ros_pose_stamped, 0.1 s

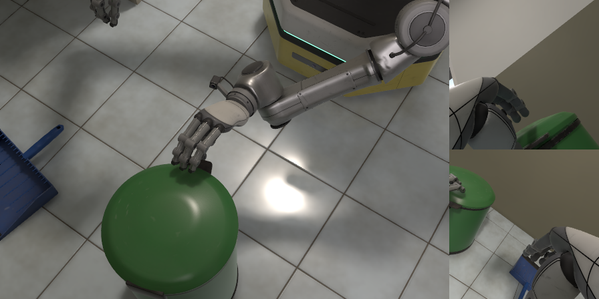R 617 -272 495, 0 0 -100, 100 0 0, 104, tips 9 -10 133, 25 112 135, 7 113 135, -11 113 131. L 796 -8 371, 89 1 -46, -46 -1 -89, 56, tips 13 -17 134, 24 -88 135, 6 -89 135, -11 -89 132. Camera 1123 328 1264, -38 -29 -88, -57 82 -2
right_pose: {position: {x: 0.6166, y: -0.2715, z: 0.4950}, orientation: {x: -0.707, y: -0.707, z: 0.000, w: 0.001}}
right_gripper: {position: 0.1037}
right_thumb: {thumb_x: 0.0088, thumb_y: -0.0099, thumb_z: 0.1331}
right_index: {index_x: 0.0249, index_y: 0.1122, index_z: 0.1349}
right_middle: {middle_x: 0.0065, middle_y: 0.1127, middle_z: 0.1354}
right_ring: {ring_x: -0.0114, ring_y: 0.1131, ring_z: 0.1314}
left_pose: {position: {x: 0.7963, y: -0.0077, z: 0.3712}, orientation: {x: -0.607, y: 0.600, z: -0.366, w: 0.371}}
left_gripper: {position: 0.0557}
left_thumb: {thumb_x: 0.0130, thumb_y: -0.0166, thumb_z: 0.1341}
left_index: {index_x: 0.0245, index_y: -0.0884, index_z: 0.1355}
left_middle: {middle_x: 0.0061, middle_y: -0.0885, middle_z: 0.1355}
left_ring: {ring_x: -0.0114, ring_y: -0.0890, ring_z: 0.1316}

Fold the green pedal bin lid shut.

right_pose: {position: {x: 0.6165, y: -0.2715, z: 0.4950}, orientation: {x: -0.707, y: -0.707, z: 0.000, w: 0.000}}
left_pose: {position: {x: 0.7601, y: -0.0189, z: 0.3681}, orientation: {x: -0.606, y: 0.600, z: -0.367, w: 0.372}}
left_gripper: {position: 0.0746}
left_thumb: {thumb_x: 0.0110, thumb_y: -0.0046, thumb_z: 0.1341}
left_index: {index_x: 0.0245, index_y: -0.0984, index_z: 0.1355}
left_middle: {middle_x: 0.0061, middle_y: -0.0985, middle_z: 0.1355}
left_ring: {ring_x: -0.0114, ring_y: -0.0989, ring_z: 0.1316}
